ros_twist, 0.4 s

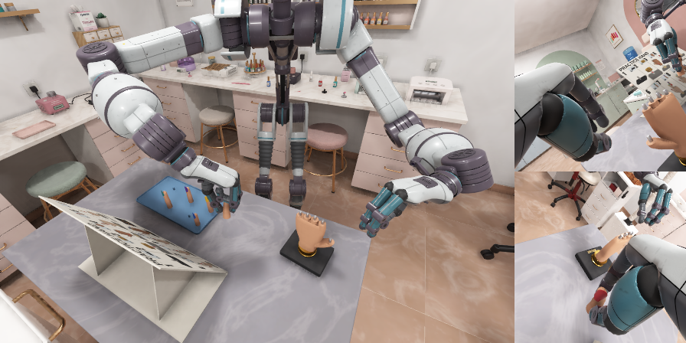R 692 -123 167, 10 3 -99, -3 100 3, 5, tips 21 41 153, 24 77 155, 9 56 79. L 748 240 194, 36 -57 -74, -40 63 -67, 11, tips 22 -42 153, 30 -73 155, 6 -73 155. Base. Camera 1125 47 646, -77 -13 -62, -13 99 -6

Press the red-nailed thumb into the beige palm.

right_twist: {linear: {x: 0.039, y: 0.109, z: 0.027}, angular: {x: 0.04, y: 0.23, z: -0.68}}
right_gripper: {position: 0.000}
right_thumb: {thumb_x: 0.000, thumb_y: 0.000, thumb_z: 0.000}
right_index: {index_x: 0.000, index_y: 0.000, index_z: 0.000}
right_middle: {middle_x: 0.000, middle_y: 0.000, middle_z: 0.000}
left_twist: {linear: {x: 0.000, y: 0.000, z: 0.000}, angular: {x: 0.00, y: 0.00, z: 0.00}}
left_gripper: {position: 0.011}
left_thumb: {thumb_x: 0.000, thumb_y: 0.000, thumb_z: 0.000}
left_index: {index_x: 0.000, index_y: 0.000, index_z: 0.000}
left_middle: {middle_x: 0.000, middle_y: 0.000, middle_z: 0.000}
cmd_vel: {linear: {x: 0.000, y: 0.000}, angular: {z: 0.000}}
